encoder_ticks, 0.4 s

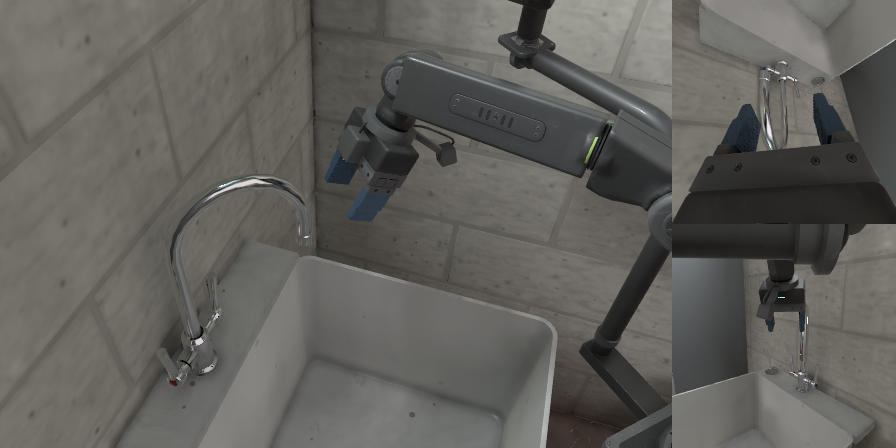R joints 56 28 60 20 75 -56, 320 -445 1177, 44 -5 -90, 4 100 -4, 67. Camera 601 86 1718, -31 -64 -71, -90 43 1
2683,2369,2728,2277,2904,1409,67

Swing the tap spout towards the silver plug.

2704,2504,2601,2423,2848,1341,56
